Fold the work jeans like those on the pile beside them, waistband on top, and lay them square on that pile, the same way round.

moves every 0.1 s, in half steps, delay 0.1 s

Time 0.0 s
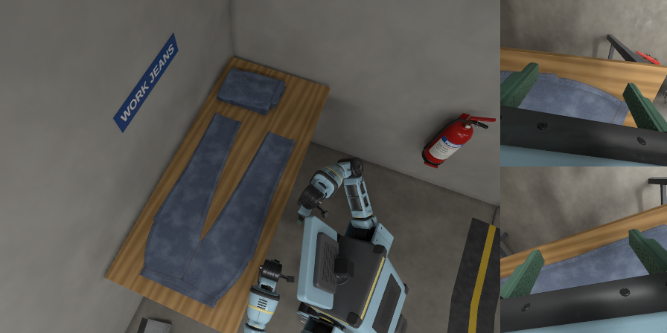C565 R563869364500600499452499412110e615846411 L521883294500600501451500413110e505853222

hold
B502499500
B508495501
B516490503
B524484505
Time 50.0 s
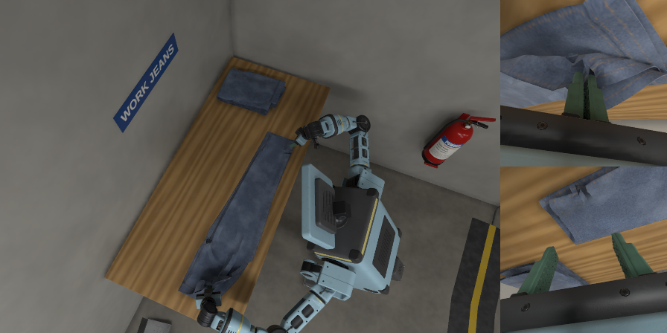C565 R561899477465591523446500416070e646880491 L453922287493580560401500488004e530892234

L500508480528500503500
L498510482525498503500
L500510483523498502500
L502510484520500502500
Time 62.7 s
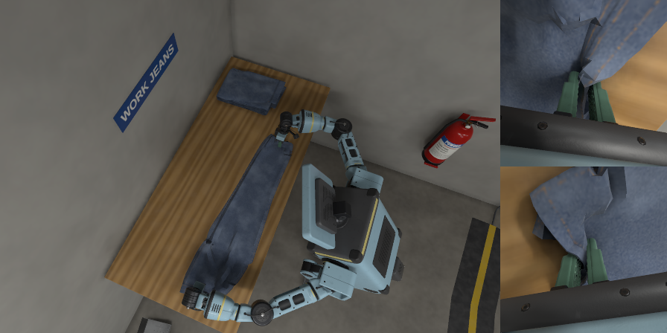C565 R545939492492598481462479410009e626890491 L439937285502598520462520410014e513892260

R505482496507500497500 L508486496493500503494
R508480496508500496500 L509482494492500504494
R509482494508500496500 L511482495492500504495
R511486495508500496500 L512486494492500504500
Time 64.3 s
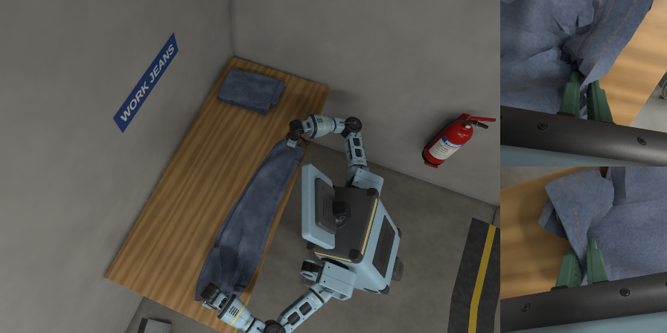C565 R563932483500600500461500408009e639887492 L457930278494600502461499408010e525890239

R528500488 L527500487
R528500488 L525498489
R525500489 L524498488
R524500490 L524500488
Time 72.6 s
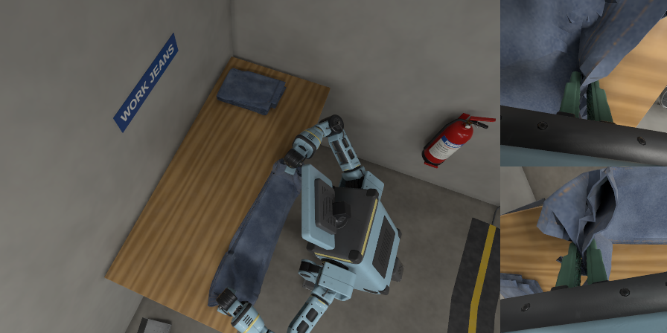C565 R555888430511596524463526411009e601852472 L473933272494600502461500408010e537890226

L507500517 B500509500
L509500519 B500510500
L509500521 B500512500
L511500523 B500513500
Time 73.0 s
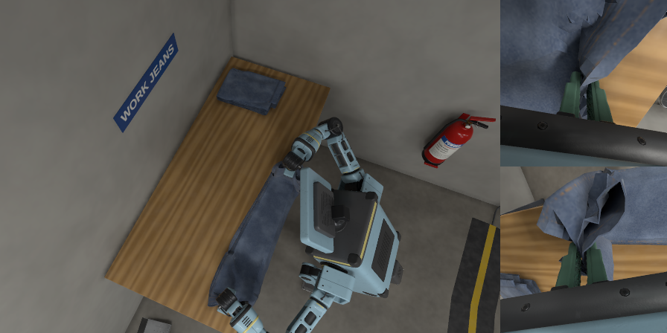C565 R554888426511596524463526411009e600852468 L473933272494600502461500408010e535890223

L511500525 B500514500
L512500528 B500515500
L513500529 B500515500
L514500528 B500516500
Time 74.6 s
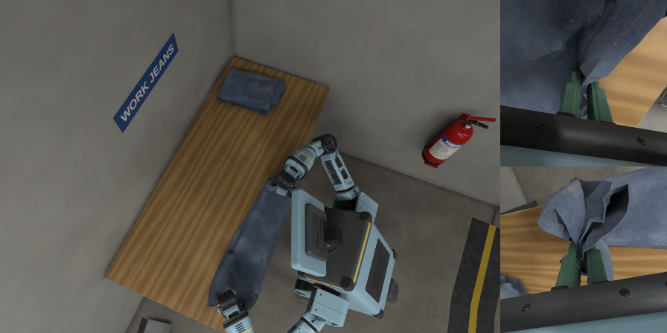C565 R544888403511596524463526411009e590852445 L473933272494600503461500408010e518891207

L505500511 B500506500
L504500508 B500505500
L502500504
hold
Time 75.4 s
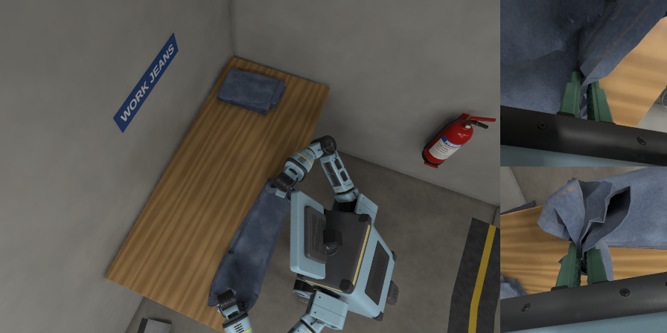C565 R543888401511596524463526411009e589852442 L473933272494600503461500408010e516891206

hold
hold
R495508489504500498500
R491516481507500497500
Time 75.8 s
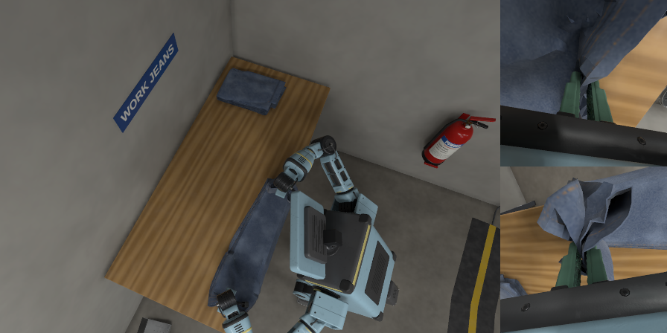C565 R543888401511596524463527411009e589852442 L473933272494600503461500408010e516891206

R489520475510500497500
R487522473511500495500
R487526471512500494500
R485528469512500494500e462494467
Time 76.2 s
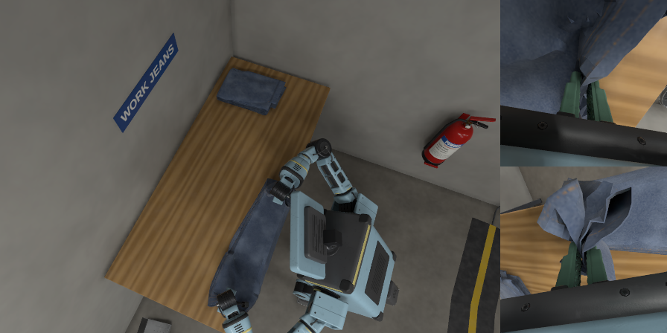C565 R541893395514594531464534413009e583852438 L473933272494600503461500408010e516891206

R485530469514500495500
R485530469515500496500
R483534468514500495500
R483536468514500495500e462492453
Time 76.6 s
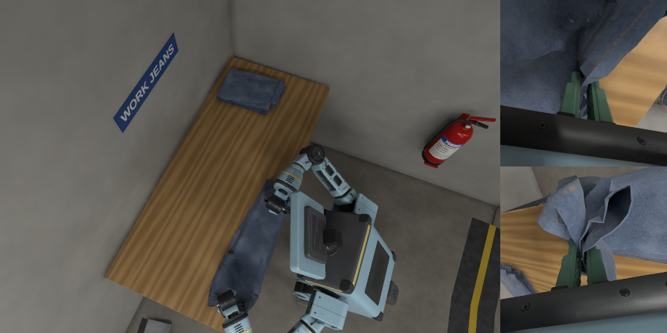C565 R538899388517590541465544417009e574851430 L473933272494600503461500408010e516891206

R485540469514500495500e467484447
R485538469514500495500e466492448
R484540471512500494500e460510453
R484542471512500494500e460516456
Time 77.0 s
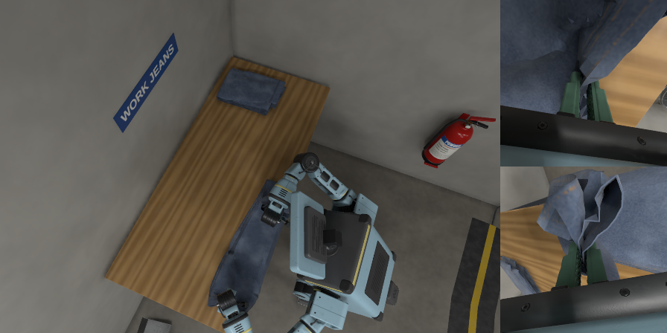C565 R534908382521584550467554422009e566850419 L473933272494600503461500408010e515891206

R486544475514500495500e468506452
R486542475512500497500e473498446
R488538476511500495500e474506451
R489536477510500497500e473516458
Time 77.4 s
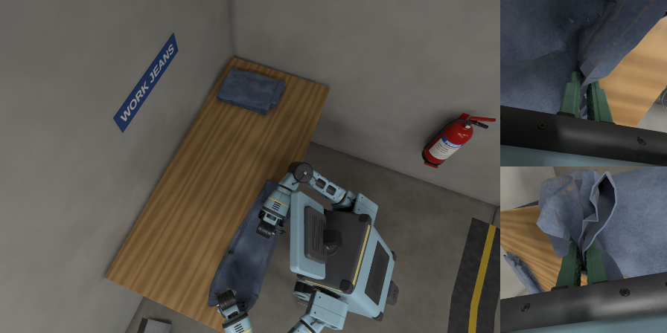C565 R531917376524578557469562428009e559851408 L473933272494600503461500408010e516891206

R491536481510500497500e476522468
R492534484508498496500e478522469
R492530484508498496500e482516467
R493526485507500497500e486510468
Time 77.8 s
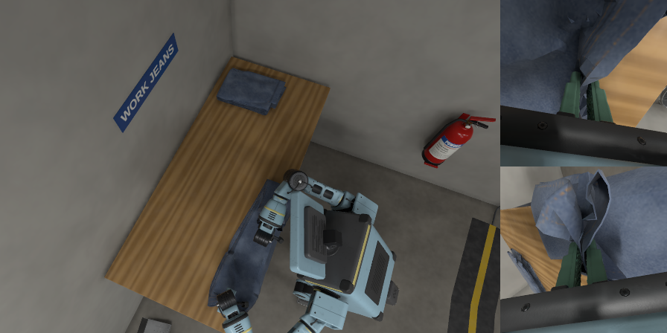C565 R530925372526574563472568432009e553856400 L473933272494600503461500408010e516891206

R497514490e494500478
hold
hold
hold
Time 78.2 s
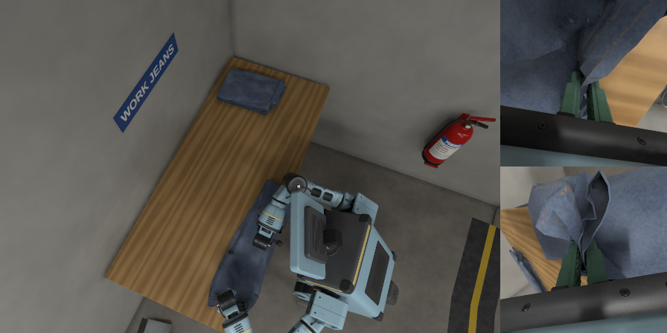C565 R529928370527572564472569434009e551857395 L473933272494600503461500408010e516890206

hold
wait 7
R496504495
R494508488
R492510484
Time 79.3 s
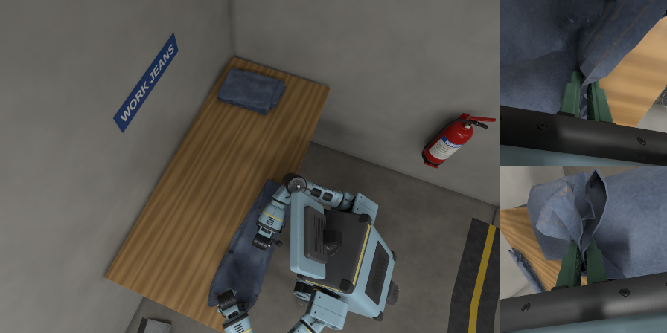C565 R529928370527572564472569434009e551857395 L473933272494600503461500408010e516890206

R492510484
R493510485
R495508486
R496504492
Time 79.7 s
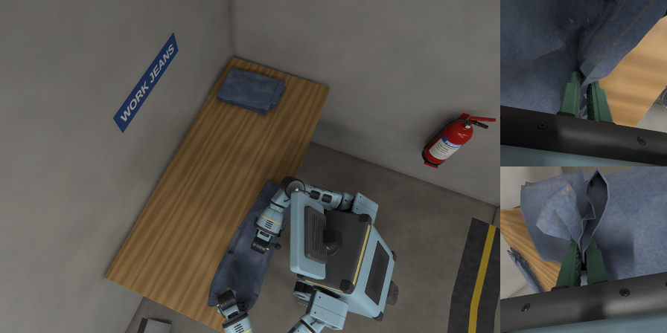C565 R527930366527572564472569434009e550859392 L473933272494600503461500408010e516890206

R498502496
hold
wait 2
R500498500500500500510
R500496497500500500522
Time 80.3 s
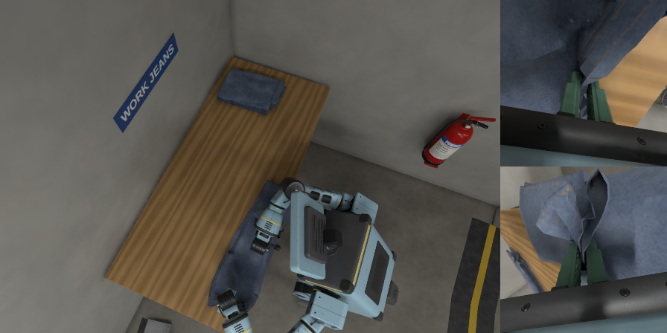C565 R527931366527572564472569434009e549860391 L473933272494600503461500408010e516890206

R500496497
R499494494500500500516
R497492493
R496492492498500499506
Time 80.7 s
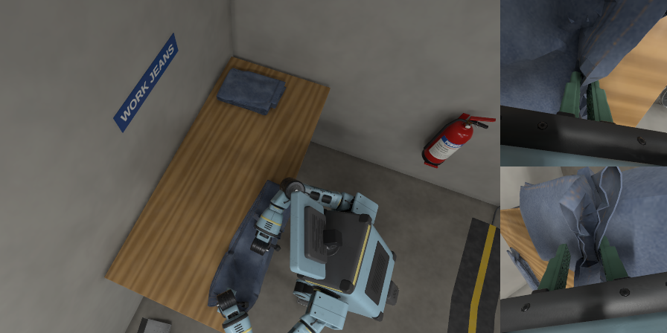C565 R527930365527572564472569434044e549860390 L473933272494600503461500408010e516890206

R495490489497500500500
R495488486496500502500
R492484480493500503500
R489480475493500503500
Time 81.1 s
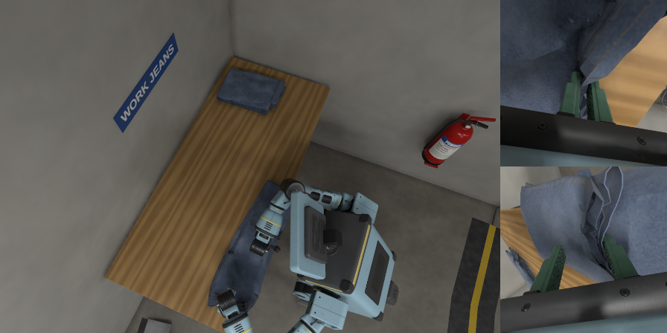C565 R526928363526573563472568432050e549859389 L473933272494600503461500408010e516890206

R487476473492500504500
R489474477492500504500
R495472484489500505500
R498470489486500505500e513476512
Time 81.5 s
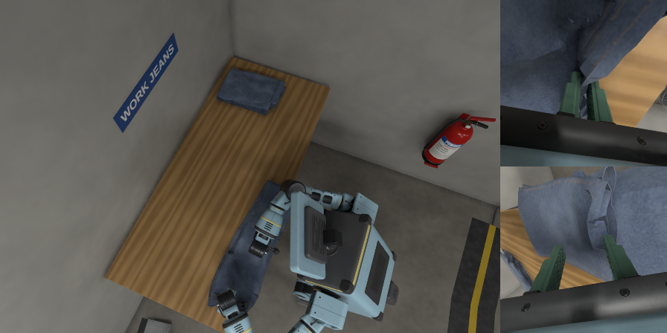C565 R523923357525578558470563428050e550857388 L473933272494600503461500408010e516890206

R502466494485500507500
R502464497483500507500
R504462498480500508500
R506460502480500508500
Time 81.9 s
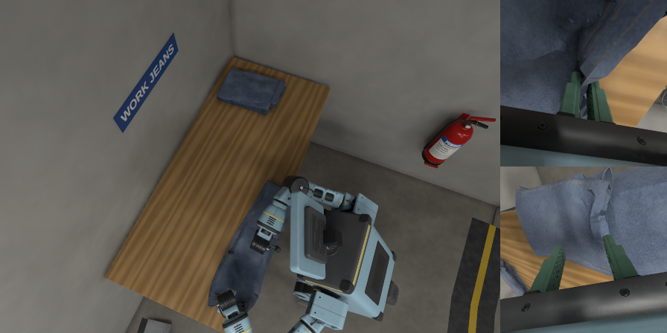C565 R523916355521585549468553422050e553852392 L473933272494600503461500408010e516891206

R509456504480500510500
R511456508481500509500
R508472506489500505500
hold
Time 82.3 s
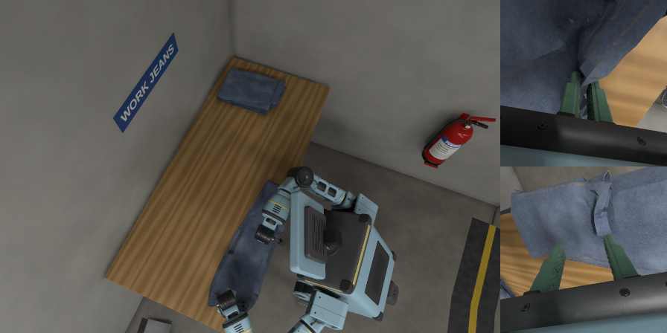C565 R525906356515592536465539415050e558848402 L473933272494600503461500408010e516891206

hold
hold
hold
R500500500
R504496505497502500500 L500496503
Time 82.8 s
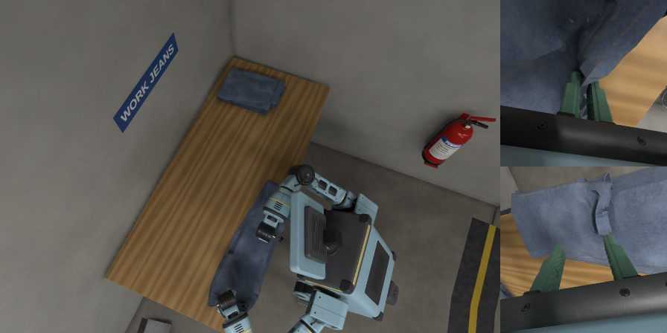C565 R526905357515593535464538414050e559847403 L473933272494600503461500408010e516891206

R509488514494504505500 L502492504
R517480525491504509500 L503486507
R521478530489504509500e536484549 L504482508
R519478531487506511500 L503478510
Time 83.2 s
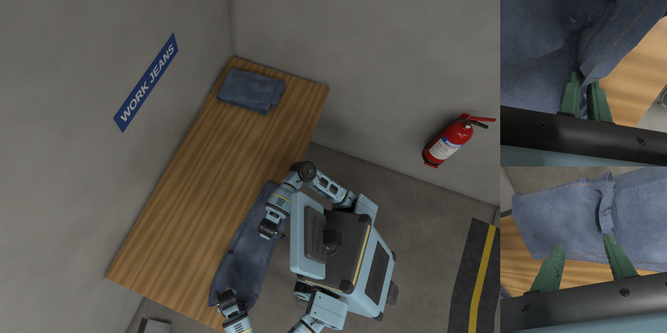C565 R527903359512594531462533414050e562846408 L473931273494600503461500408010e515890206

R523480534487506511500 L502476511
R525484538487506511500 L504470515
R525488540489508512500e538518567 L505466516
R527490544491510513500e540526568 L506462519
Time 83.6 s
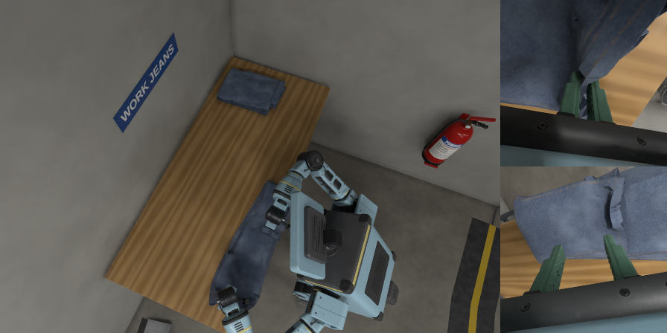C565 R532899367506598521456521413050e571844420 L474926275494600503461500408010e513889208

R529494548492510514500e550518564 L506456522
R530496551492512514500e554520561 L508448526
R530496554494512515500e551532562 L509440529
R533498556494514515500e558534559 L511440533
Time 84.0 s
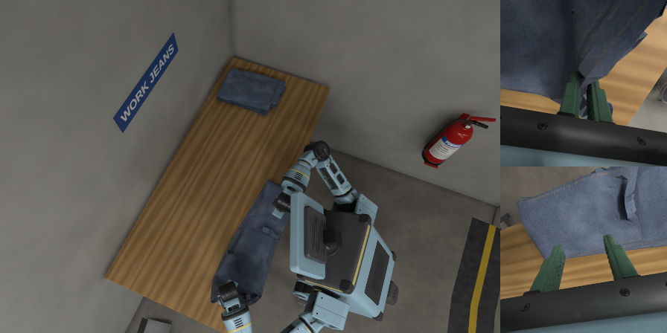C565 R538897377497599514447510416050e581849435 L475916280494600503461500408010e510886212

R533500556494514515500e569526555 L511440535e484462533
R535500557497514515500 L513440537e491446530
R535498557501516513500 L515442538499498502500e493440534
R535500557503520510500e551536535 L515446541e489452536
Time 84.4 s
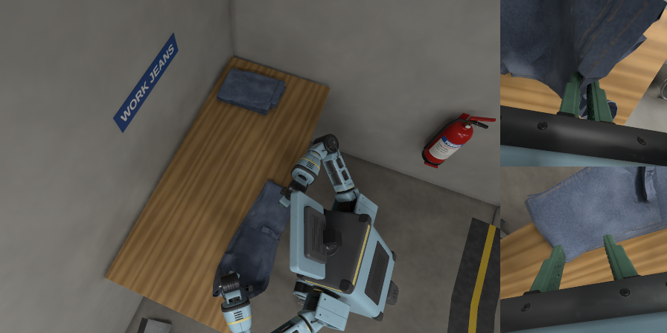C565 R545897390486598511438500421050e595855447 L478903288494600503461500408010e507877219

R534504559504520508500 L516446543499500502500
R532506558503520507500 L516450546
R532504555503518507500 L517454545497500500500
R530504551504518508500 L517460545
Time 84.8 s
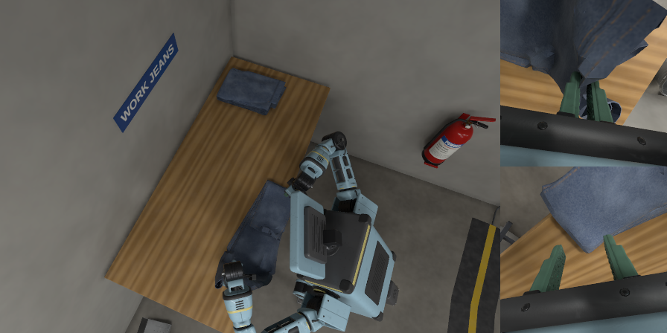C565 R552897402481597515427496431050e607862454 L481892297493600502461499408010e504869228

R529506548504518508500 L517464545499500502500
R526506546504518505500 L517470542499500502500
R524506545504516505500 L516472539496500502500
R522506541504516505500 L515476538
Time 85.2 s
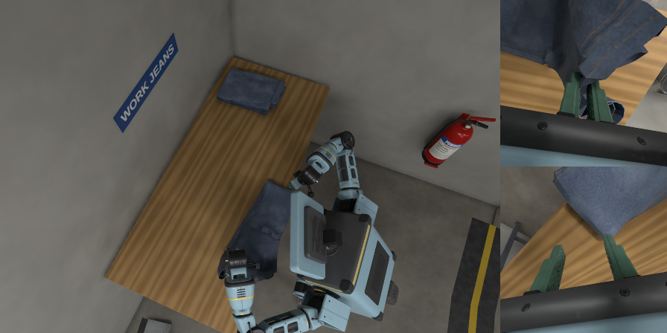C565 R558898413478596520419494442050e618868458 L485884306493600501461498408010e502863238

R520506537502516504500 L515480538
R518506533502514504500 L514484535499500502500e501478536
R515506531502512504500 L513486534e504478532
R512506524503510502500 L510488524499500502500
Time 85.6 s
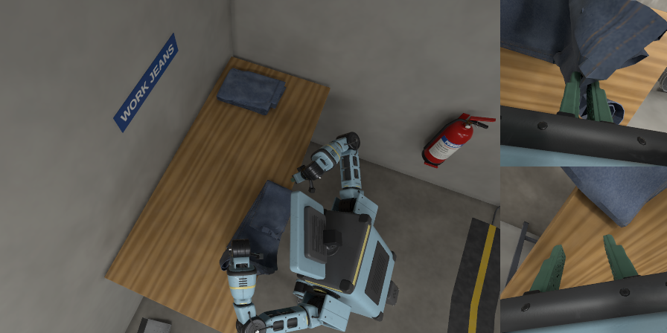C565 R562900422477594524413492451050e627872460 L488880314492600499461496408010e502859246

L505494511
hold
hold
hold
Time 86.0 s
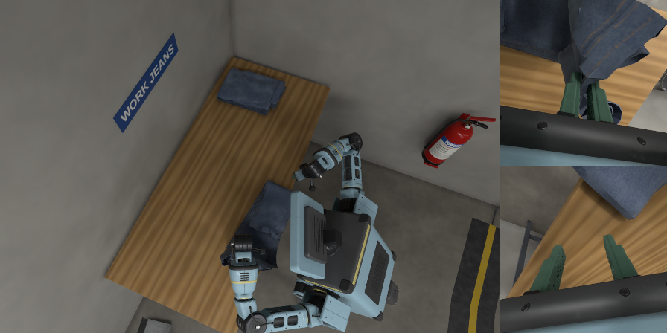C565 R563900425477594526411491455050e629874460 L489879318492600498461495408010e502857250

hold
hold
hold
B500498500
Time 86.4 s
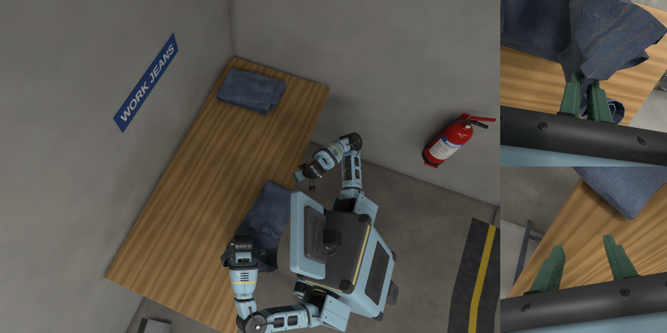C565 R563900425477594527411491455050e629874460 L489879318492600498461495408010e502857249

B500495500
B500491500
B500486500
B500482500
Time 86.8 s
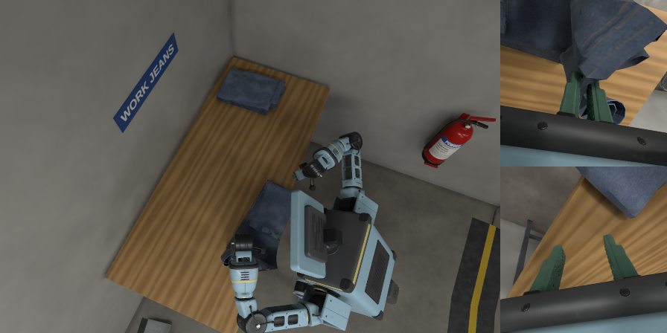C565 R564900426477594527411491455050e630874462 L490879319492600498461495408010e503857251

B500479500
B500476500
B500473500
B500471500
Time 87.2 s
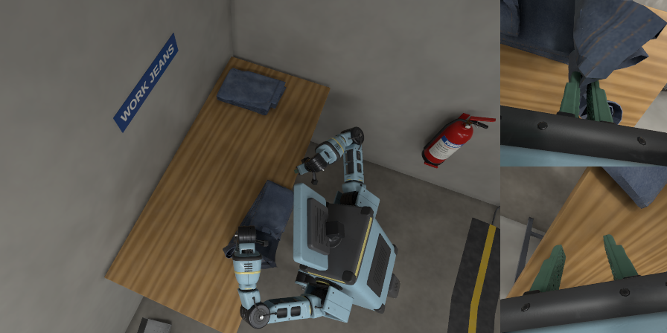C565 R567900434477594527411491455050e633874470 L493879327492600498461495408010e506857259

B500468500
B500466500
B500464500
B500463500
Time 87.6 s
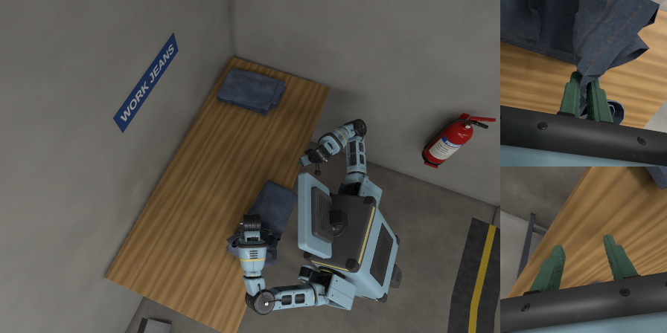C565 R573900447477594527411491455050e639874482 L499879340492600498461495408010e511857272

B500462500
B500461500
B500461500
B500462500
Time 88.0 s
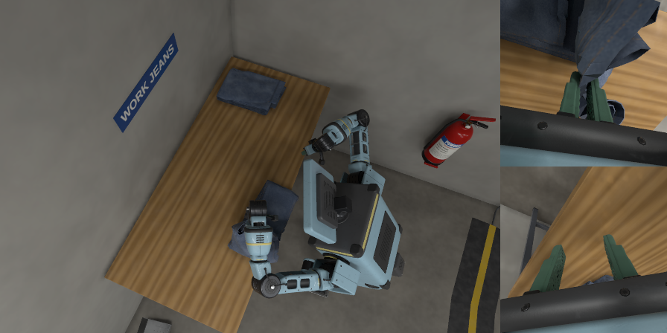C565 R579900462477594527411491455050e645874498 L505879355491600498461495408010e518857287

B500463500
B500464501
B500466501
B500468500
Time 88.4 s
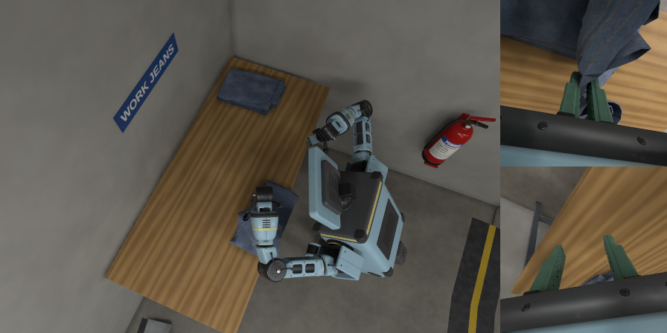C565 R585900477477594526411491455050e651874513 L511879370491600498461495408010e524857302

B500470499
B500473500
B500476500
B500479500
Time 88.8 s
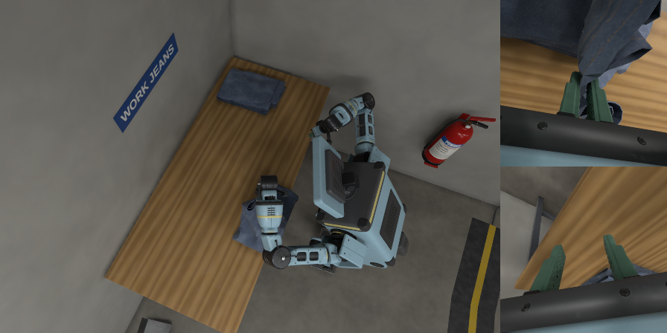C565 R590900490477594526411491455050e656874525 L516879383491600498461495408010e529857314

B500483500
B500487500
B500491500
B500495500
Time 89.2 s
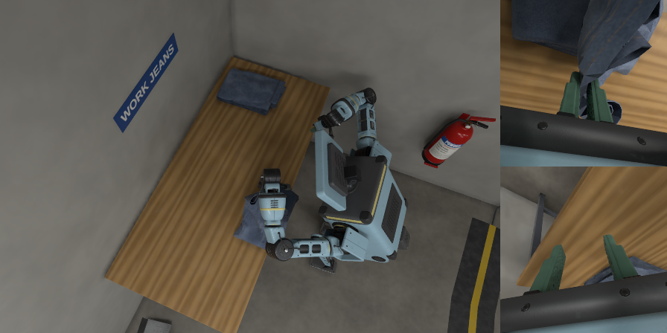C565 R593900497477594526411491455050e659874532 L519879390491600498461495408010e532857321

hold
hold
hold
hold
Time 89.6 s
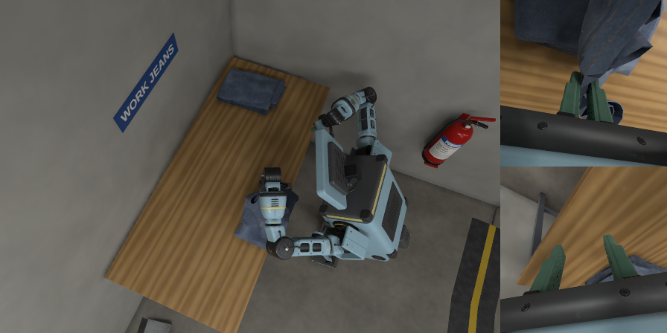C565 R594900498477594526411491455050e660874533 L520879391491600498461495408010e532857323

hold
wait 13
L504506508495502504500
L509514519489502505500
L511520525485502507500e504484532
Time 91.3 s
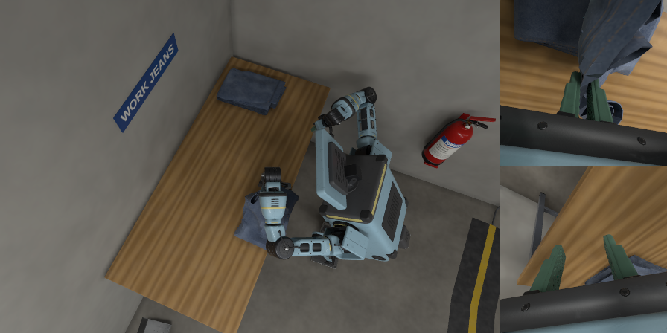C565 R594900498477594527411491455050e660874533 L520879391491600497461493408010e532857323

L511524525484504508500e508476533
L514524525484504508500e507480537
L514526528481504509500e504490545
L513530529480504510500e504494552
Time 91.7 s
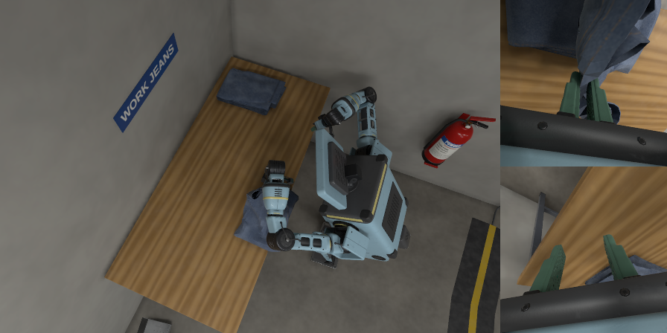C565 R594900498477594527411491455050e660874533 L522885397485598486460481410010e533853331

L513532529480504510500e506494556
L513532529480506510500e511490557
L513534529477506511500e516484556
L513536527479506512500e517488559
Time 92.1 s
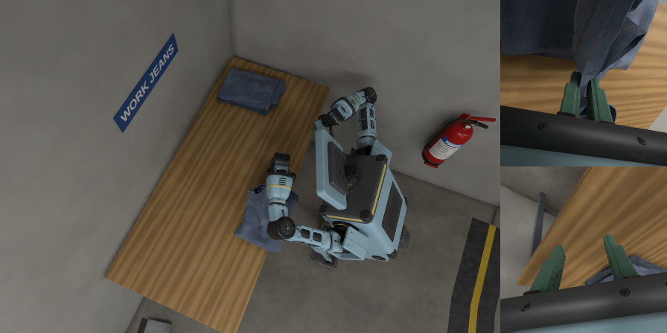C565 R594900498477594527411491455050e660874533 L525892403478593471459465416010e534852343

L511534525479504512500e515498558
L510534524479504512500e518498557
L510534524481504513500e525490558
L509532521482504512500e523494554
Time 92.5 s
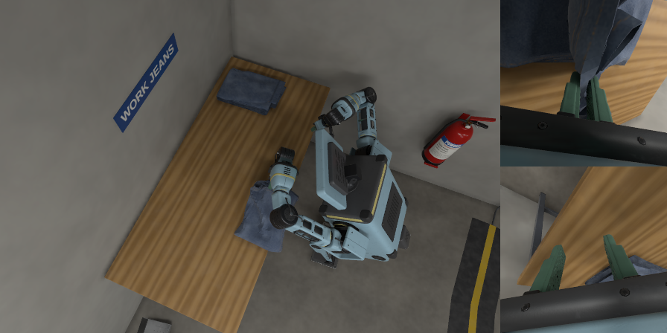C565 R594900498477594527411491455050e659874533 L527900409469585457460448425010e538850356

L509532519483504510500e517506552
L507532517483504510500e521504550
L505530516484504508500e528496547
L505524514487504508500e524500542
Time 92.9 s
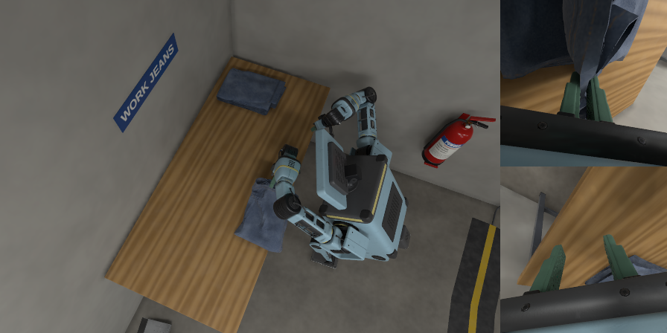C565 R594900498477594527411491455050e660874533 L529907413462576447463435434010e542850367

L505520511490504507500
L503512507492502504500
hold
hold
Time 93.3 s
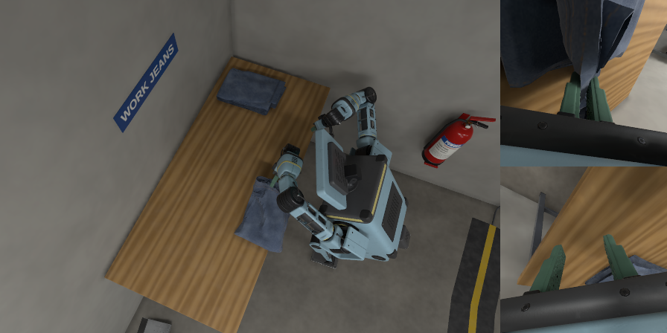C565 R594900498477594527411491455050e660874533 L530911415457569442464428440010e546851374

hold
hold
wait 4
L504508505
L505518511500498500500
